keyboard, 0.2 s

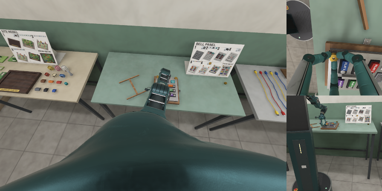R 117 798 409, 2 100 0, 50 -1 86, 16, tips 0 -18 152, 13 8 151, -14 8 151. Base. Head -7 62. Camera 1706, 0 88 47, 100 0 0

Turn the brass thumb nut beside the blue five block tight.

> f1 w1 e24 z6 index 1 0 0 middle 0 0 -1
